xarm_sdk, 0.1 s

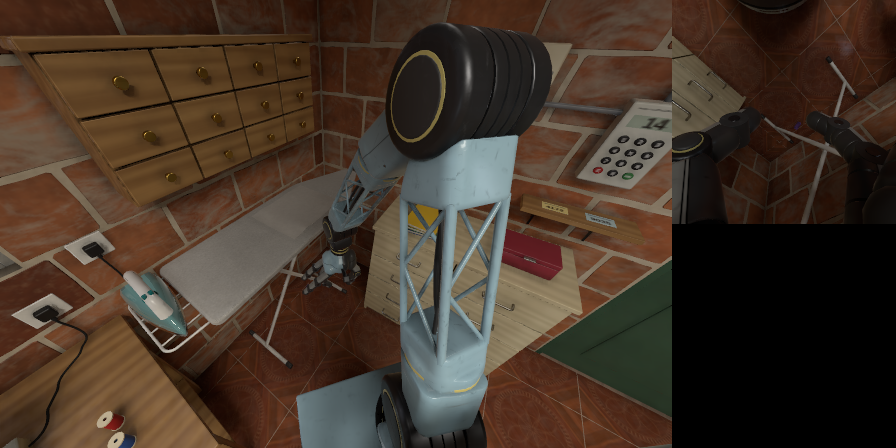R 500 39 853, 0 0 -100, 9 100 0, 49, tips 0 -37 176, 30 125 157, 0 35 178, -30 125 157. Base. Head -15 41. Camera 22 181 1566, 73 -20 -65, -27 -96 0
arm.set_servo_cartesian([500.1, 38.6, 853.4, 179.8, 0.1, 174.7])
arm.set_gripper_position(275)
arm.move_thumb(0.0, -37.4, 175.8)
arm.move_index(30.3, 124.6, 157.0)
arm.move_middle(0.0, 35.1, 178.1)
arm.move_ring(-30.3, 124.8, 156.5)
base.move(0.0, 0.0, 0.0)
head.move(-15.4, 40.6)

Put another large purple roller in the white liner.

arm.set_servo_cartesian([500.1, 38.6, 834.3, 179.8, 0.1, 174.7])
arm.move_thumb(0.0, -37.7, 175.8)
arm.move_index(30.3, 125.2, 157.1)
arm.move_middle(0.0, 35.3, 178.1)
